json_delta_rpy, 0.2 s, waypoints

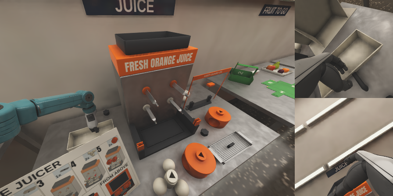R 424 -296 675, 13 99 -6, 94 -10 34, 96, tips 15 -12 123, 21 106 124, 4 106 125. L 542 341 52, 37 18 -91, 82 40 42, 31, tips 15 -24 124, 24 -70 125, 6 -70 125. Base. Head 1 39. Camera 165 1 595, 77 1 -63, 2 -100 0

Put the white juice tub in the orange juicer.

{"right": {"position": {"x": -0.1, "y": -0.1, "z": 0.1}}, "left": {"position": {"x": 5.7, "y": 2.6, "z": -13.2}, "rotation": {"roll": 0.0, "pitch": -0.5, "yaw": 0.1}, "grip": 0.27, "thumb": {"thumb_x": 0.0, "thumb_y": -3.5, "thumb_z": 0.0}, "index": {"index_x": 0.0, "index_y": 4.0, "index_z": 0.0}, "middle": {"middle_x": 0.0, "middle_y": 4.0, "middle_z": 0.0}}}
